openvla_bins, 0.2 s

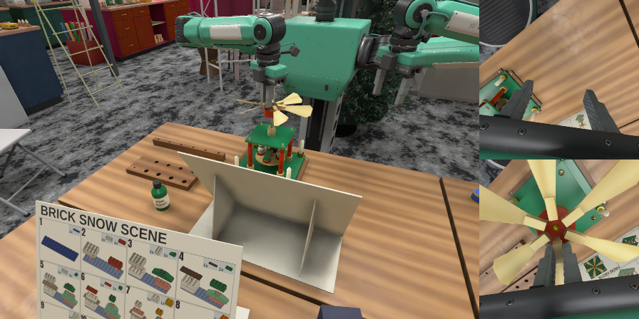R 85 -179 838, 3 82 58, 60 45 -66, 11. L 420 -184 754, 2 82 57, 36 53 -77, 70. Base. Camera 606, -3 -82 -57

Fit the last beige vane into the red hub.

128 128 128 128 128 128 0 128 128 128 128 128 128 163 128 128 128
